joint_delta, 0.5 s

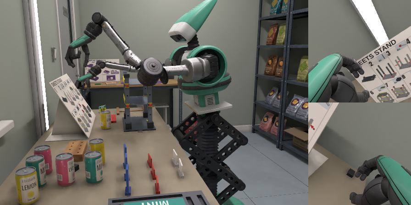R joints 77 48 -56 72 66 -57 17, 699 -304 945, 11 13 -99, 99 7 12, 35, tips 15 22 125, 23 72 126, 6 72 125, -10 40 66, -21 39 59. L joints 92 21 -37 75 41 -104 31, 643 160 1155, 1 -4 -100, -100 -4 0, 36, tips 15 -21 124, 24 -72 125, 7 -72 125, -10 -40 66, -22 -39 60. Torso joints 219. Base. Camera 471 1448 1229, -13 -97 -20, -99 14 -2

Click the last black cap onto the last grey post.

R500502500503499500502499t500500500i500500500m501500500r500500500l499500499 L499501501503500499501501t500500500i500500500m500500500r500500500l500500500 B556505499
